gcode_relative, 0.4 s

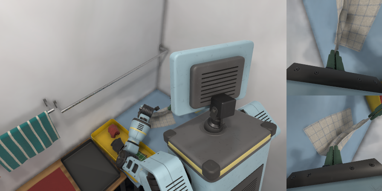R 527 -197 97, 28 45 -85, 39 76 53, 2. L 570 10 100, 51 -20 -84, -78 30 -54, 2. Base. Camera -122 456 1099, 60 -39 -70, -52 -85 2

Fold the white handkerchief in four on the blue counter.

T1 G91 G1 X-15.1 Y2.1 Z-13.7 A-1.2 B-0.8 C3.5 S2.9
T2 G91 G1 X-15.3 Y2.7 Z-13.4 A0.6 B1.4 C0.0 S2.9
